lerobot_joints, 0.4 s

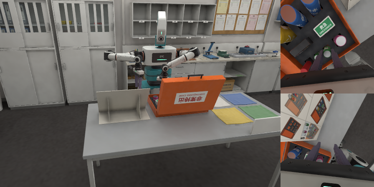R joints 110 69 -103 127 -80 91 -47, 351 -282 193, 0 0 -100, -97 -25 0, 57. L joints 107 3 -114 105 102 -64 66, 339 -35 99, 0 0 -100, -51 -86 0, 32. Torso joints 339. Base. Camera 1875 -604 823, -89 20 -41, 21 98 1
{"right_j1.pos": 110.4, "right_j2.pos": 69.1, "right_j3.pos": -102.6, "right_j4.pos": 127.1, "right_j5.pos": -80.2, "right_j6.pos": 90.8, "right_j7.pos": -47.1, "right_grip.pos": 44, "left_j1.pos": 107.2, "left_j2.pos": 2.5, "left_j3.pos": -114.2, "left_j4.pos": 105.3, "left_j5.pos": 101.8, "left_j6.pos": -63.7, "left_j7.pos": 65.9, "left_grip.pos": 25, "t1.pos": 338.6, "forward.pos": 0.0, "left.pos": 0.0, "turn_left.pos": 0.0}

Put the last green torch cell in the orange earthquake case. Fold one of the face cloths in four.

{"right_j1.pos": 110.4, "right_j2.pos": 69.1, "right_j3.pos": -102.6, "right_j4.pos": 127.1, "right_j5.pos": -80.2, "right_j6.pos": 90.8, "right_j7.pos": -47.1, "right_grip.pos": 44, "left_j1.pos": 105.7, "left_j2.pos": 1.9, "left_j3.pos": -115.4, "left_j4.pos": 105.1, "left_j5.pos": 100.1, "left_j6.pos": -62.5, "left_j7.pos": 66.7, "left_grip.pos": 0, "t1.pos": 338.6, "forward.pos": 0.0, "left.pos": 0.0, "turn_left.pos": 0.0}
